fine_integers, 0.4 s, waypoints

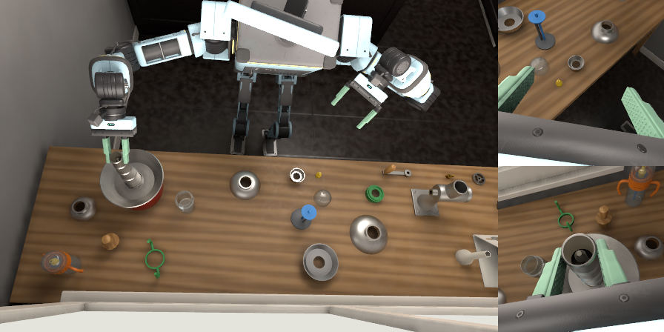R 591 -503 1104, 75 3 -66, 3 -100 0, 38. L 378 210 1084, 54 -53 -65, -78 -61 -14, 110. Base. Camera 943 -190 2013, -36 7 -93, -2 100 9
59059,-50276,110375,-28509,-406,-12804,3765,37829,21035,108384,23492,-12309,11617,11000,0,0,0

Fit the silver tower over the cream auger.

59085,-50268,109828,-28509,-417,-12812,2382,37815,21041,108393,23492,-12308,11624,11000,-7,-22,0
